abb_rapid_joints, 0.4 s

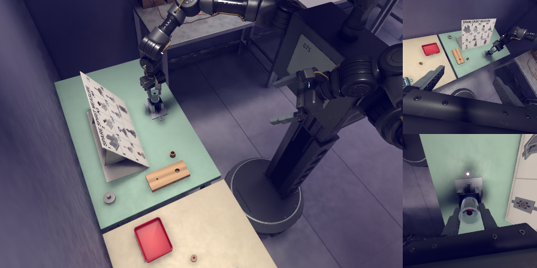R joints 92 44 -131 74 -53 12 -155, 553 -467 113, 0 0 -100, 99 14 0, 41. L joints 126 39 -65 142 -75 15 -4, 389 106 577, 46 -50 -73, -61 -78 16, 110. Torso joints 912. Base. Camera 843 455 1162, -30 -48 -82, -89 46 6
T_ROB_R: MoveAbsJ [92.4,44.1,-130.6,74.1,-52.6,11.7,-154.9], vmax, fine, tool0;
T_ROB_R: g_MoveTo 40.5;
T_ROB_L: MoveAbsJ [126.2,38.7,-64.7,141.9,-74.6,15.2,-4.2], vmax, fine, tool0;
T_ROB_L: g_MoveTo 110.0;
Set_torso [911.8];
Set_base [0.0,0.0,0.0];

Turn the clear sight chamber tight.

T_ROB_R: MoveAbsJ [88.9,45.5,-122.7,72.7,-57.5,8.8,-124.7], vmax, fine, tool0;
T_ROB_R: g_MoveTo 35.5;
